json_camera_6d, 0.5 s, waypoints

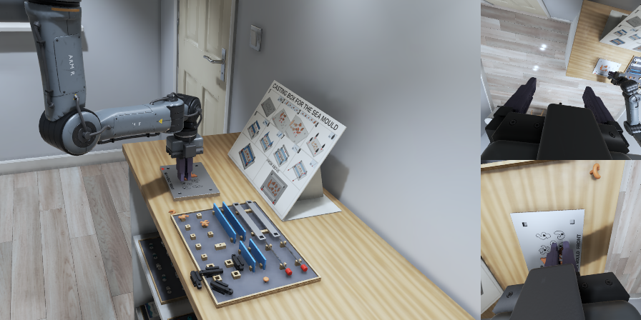R -164 45 1286, -7 90 43, -88 15 -45, 11. L -216 -612 1455, -8 89 44, 40 43 -81, 94. Base. Camera 665, 8 -89 -44
{"right": {"position": [-0.164, 0.045, 1.286], "rotation": [0.471, 0.413, -0.779, -0.879, 0.149, -0.452], "gripper": 0.011}, "left": {"position": [-0.216, -0.612, 1.455], "rotation": [0.912, -0.116, 0.392, 0.402, 0.432, -0.807], "gripper": 0.094}, "base": [0.000, 0.000, 0.000]}

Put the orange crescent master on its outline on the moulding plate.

{"right": {"position": [-0.164, 0.048, 1.288], "rotation": [0.474, 0.413, -0.777, -0.877, 0.151, -0.455], "gripper": 0.009}, "left": {"position": [-0.216, -0.612, 1.456], "rotation": [0.912, -0.117, 0.392, 0.402, 0.432, -0.807], "gripper": 0.094}, "base": [0.000, 0.000, 0.000]}
